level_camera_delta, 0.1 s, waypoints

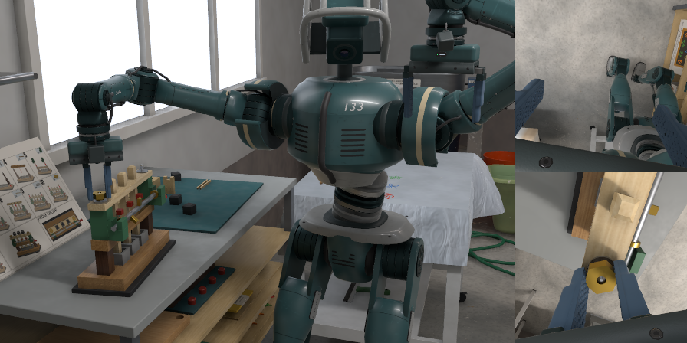R -353 385 1272, 0 100 -1, 95 1 30, 27. L 328 193 1095, 0 100 0, -87 0 50, 110. Base. Camera 613, -1 26 97, 100 2 0

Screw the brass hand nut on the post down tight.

R501499501501501498490 L500500500 B500500500
